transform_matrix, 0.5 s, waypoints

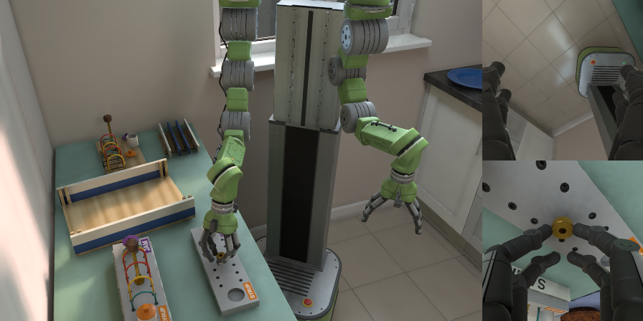R 619 -62 60, 24 -1 -97, 7 100 1, 21, tips 18 -18 146, 18 19 147, -18 13 144, -18 -11 144. L 371 379 127, 0 0 -100, 0 -100 0, 126, tips 18 74 147, 18 -74 147, -18 -74 147, -18 74 147. Base. Camera 1428 335 974, -78 -31 -55, -36 93 -1
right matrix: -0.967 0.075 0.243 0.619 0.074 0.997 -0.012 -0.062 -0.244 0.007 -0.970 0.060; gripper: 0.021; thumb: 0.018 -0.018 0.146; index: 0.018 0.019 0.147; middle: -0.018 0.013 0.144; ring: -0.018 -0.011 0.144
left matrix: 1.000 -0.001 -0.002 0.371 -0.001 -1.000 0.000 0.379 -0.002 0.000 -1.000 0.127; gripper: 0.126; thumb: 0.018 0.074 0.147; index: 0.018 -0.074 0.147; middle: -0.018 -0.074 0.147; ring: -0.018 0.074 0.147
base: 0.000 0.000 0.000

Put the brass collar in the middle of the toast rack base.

right matrix: -0.967 0.075 0.243 0.619 0.074 0.997 -0.012 -0.063 -0.244 0.007 -0.970 0.060; gripper: 0.000; thumb: 0.018 -0.011 0.145; index: 0.018 0.008 0.144; middle: -0.018 0.011 0.144; ring: -0.018 -0.009 0.144
left matrix: 1.000 0.000 -0.001 0.371 0.000 -1.000 0.000 0.379 -0.001 0.000 -1.000 0.127
